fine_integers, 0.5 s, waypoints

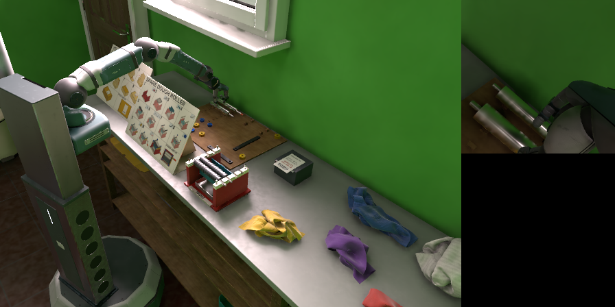R 794 -151 920, 1 3 -100, 96 -26 0, 19, tips 15 23 124, 15 71 125, 7 43 74. Base. Camera -643 -1180 1890, 67 45 -59, 57 -82 2
79351,-15083,91983,-24833,-18980,-411,1938,1530,2277,12418,1539,7092,12507,655,4339,7410,0,0,0

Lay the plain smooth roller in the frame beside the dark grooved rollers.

79351,-15083,88783,-24853,-18967,-389,1832,1542,2258,12418,1534,7096,12504,653,4341,7361,-1,0,0
